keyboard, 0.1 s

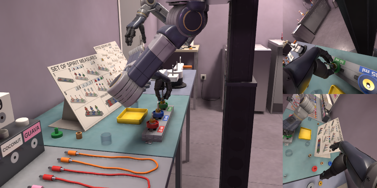R -29 134 1446, 0 100 0, -71 0 -70, 96, tips 17 -10 124, 23 103 125, 6 101 126, -10 40 66, -21 39 60. L 85 362 1161, 1 100 0, -81 0 -59, 20, tips 15 -29 124, 23 -65 125, 7 -64 125, -10 -40 66, -22 -40 59. Base. Camera 447, -1 28 96, 100 4 0

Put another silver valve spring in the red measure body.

-
